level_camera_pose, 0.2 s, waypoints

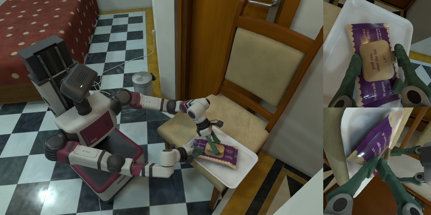R 138 936 560, 77 49 41, 39 -87 32, 0. L 220 919 578, 48 74 -46, -28 -37 -89, 73. Camera 1454, -4 73 68, 100 6 0
R535734390577549541539413532000 L555730394548574454472463411073

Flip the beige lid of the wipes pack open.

R535735390576550541539414532000 L556729396545568442474447419064
